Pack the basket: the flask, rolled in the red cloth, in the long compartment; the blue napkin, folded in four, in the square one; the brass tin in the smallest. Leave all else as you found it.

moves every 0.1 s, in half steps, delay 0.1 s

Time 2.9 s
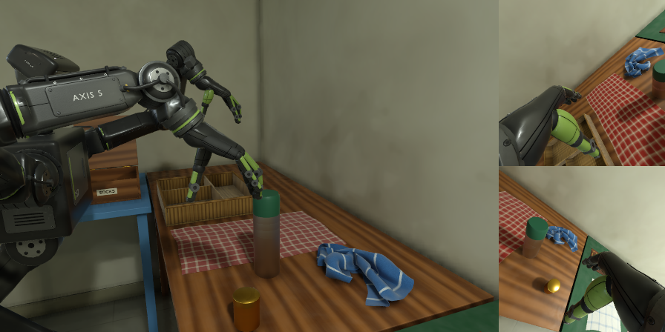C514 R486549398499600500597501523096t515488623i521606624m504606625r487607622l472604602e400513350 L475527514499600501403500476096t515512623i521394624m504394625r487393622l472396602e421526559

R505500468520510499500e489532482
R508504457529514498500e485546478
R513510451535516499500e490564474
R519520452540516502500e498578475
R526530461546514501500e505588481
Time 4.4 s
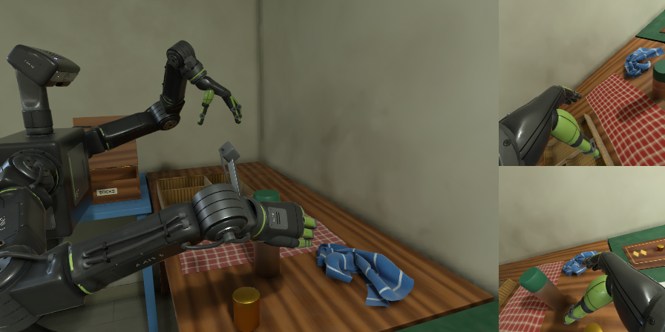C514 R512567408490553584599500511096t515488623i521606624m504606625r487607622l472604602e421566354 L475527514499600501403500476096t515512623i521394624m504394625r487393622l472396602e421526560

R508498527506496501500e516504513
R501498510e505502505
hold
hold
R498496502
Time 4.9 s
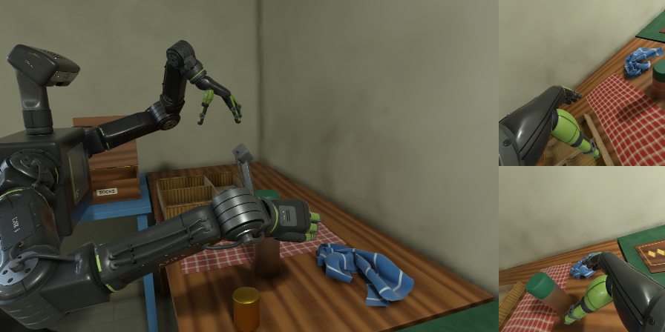C514 R513567413488550586599501514096t515488623i521606624m504606625r487607622l472604602e423567355 L475527514500600501403500476096t515512623i521394624m504394625r487393622l472396602e421526559

R497500506 L495502509
R496518530 L477518543500498498500e470500554
R494538556 L458538579500496498500e437494598
R490548569 L447546597498496500500e412492612
R490548567 L445548599498496500500e404494601
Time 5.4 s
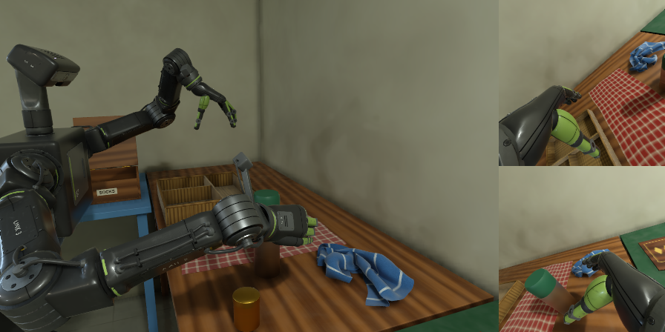C514 R513573420488550586599501514096t515488623i521606624m504606625r487607622l472604602e423569356 L470533525500600501403501475096t515512623i521394624m504394625r487393622l472396602e414526571

R490550565 L447548595498496500500e410514586
R493550564 L448548591500496502500e418534573
R493548562 L450548590500496502500
R493546562 L452546590500496500500
R491538557 L453546586
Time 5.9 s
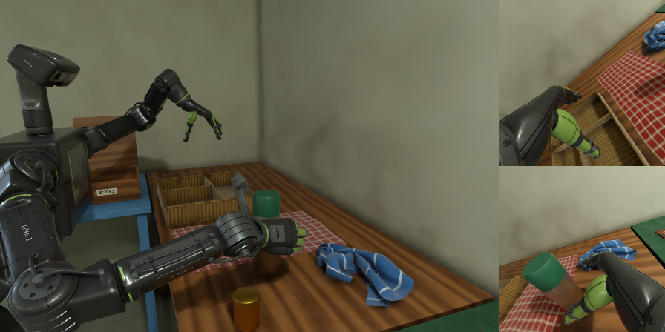C514 R510587438488550586599501514096t515488623i521606624m504606625r487607622l472604602e424575359 L455547550500600500404500471096t515512623i521394624m504394625r487393622l472396602e390531594

R492532553 L454544580500498500500
R493528547 L455542572
R494524542 L460540563
R494514525 L476524539
hold
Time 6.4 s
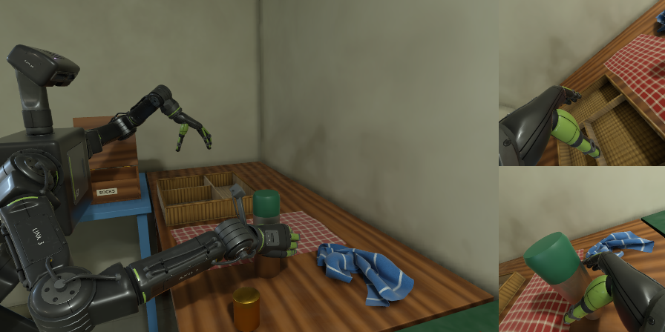C514 R509595452488550586599500514096t515488623i521606624m504606625r487607622l472604602e427581365 L444559570500600500405500470096t515512623i521394624m504394625r487393622l472396602e364542603

hold
hold
hold
hold
L496496501
R496496497
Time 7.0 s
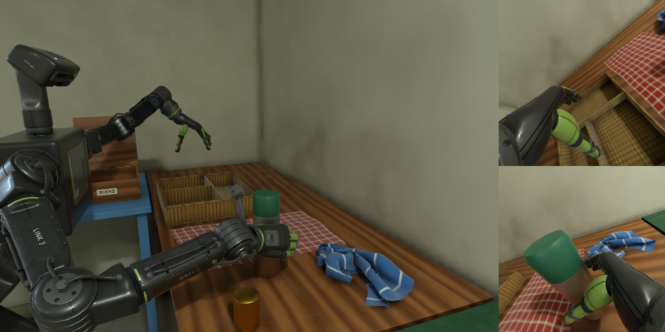C514 R509595451488550586599500514096t515488623i521606624m504606625r487607622l472604602e427581364 L444559569500600500405500470096t515512623i521394624m504394625r487393622l472396602e364542603

L496496499
hold
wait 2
Rt500504501i500495501m500495500r500495500l500497502
hold
Rt500504501i500493501m500495500r500495500l500497502
